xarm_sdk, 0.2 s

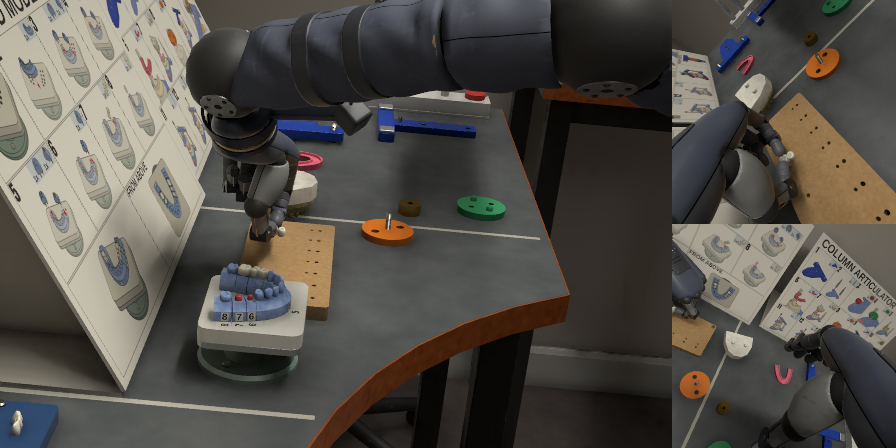R 439 49 241, 0 0 -100, 100 0 0, 96, tips 15 -12 123, 21 106 124, 4 106 125, -13 107 122, -28 104 102. L 562 247 34, 0 -4 -100, 3 100 -4, 0, tips 17 -38 105, 18 -59 107, 7 -45 64, -10 -41 58, -21 -41 53. Camera 361 1225 472, 13 -91 -39, -98 -17 9
right.set_servo_cartesian([438.8, 49.3, 241.2, -180.0, 0.0, 90.0])
right.set_gripper_position(850)
right.move_thumb(14.9, -12.0, 123.1)
right.move_index(21.1, 105.6, 124.2)
right.move_middle(3.9, 106.3, 125.3)
right.move_ring(-12.6, 106.7, 121.6)
right.move_little(-28.2, 104.3, 102.2)
left.set_servo_cartesian([561.8, 247.4, 33.8, -177.7, 0.1, 178.2])
left.set_gripper_position(0)
left.move_thumb(17.4, -37.7, 104.9)
left.move_index(18.4, -58.6, 106.6)
left.move_middle(6.7, -44.7, 64.3)
left.move_ring(-9.7, -41.3, 58.0)
left.move_little(-21.4, -40.7, 52.6)

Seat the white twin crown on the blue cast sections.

right.set_servo_cartesian([438.9, 49.2, 241.4, -180.0, 0.0, 90.0])
left.set_servo_cartesian([561.9, 247.5, 51.6, -177.7, 0.1, 178.2])
left.set_gripper_position(5)
left.move_thumb(17.5, -39.1, 104.1)
left.move_index(18.1, -57.6, 106.6)
left.move_middle(6.7, -44.7, 64.1)
left.move_ring(-10.7, -42.1, 57.2)
left.move_little(-21.2, -41.0, 52.2)
